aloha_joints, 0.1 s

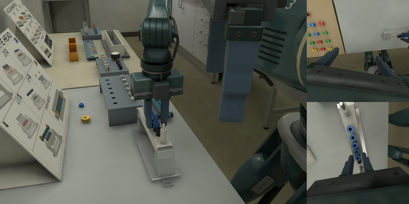R joints 112 1 -114 100 -70 64 -20, 360 55 111, 0 0 -100, -94 -34 0, 26. L joints 19 119 11 122 131 -99 33, 273 351 341, 0 0 -100, 0 -100 0, 110. Torso joints 409. Base. Camera 325 633 458, 7 -89 -46, -100 -7 0
[0.338, 2.081, 0.186, 2.122, 2.281, -1.736, 0.574, 1.00, 1.954, 0.024, -1.991, 1.753, -1.229, 1.124, -0.353, 0.23, 0.409, 0.000, 0.000, 0.000]

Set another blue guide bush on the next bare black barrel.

[0.338, 2.081, 0.186, 2.122, 2.281, -1.737, 0.574, 1.00, 1.954, 0.025, -1.991, 1.754, -1.230, 1.124, -0.353, 0.26, 0.409, 0.000, 0.000, 0.000]
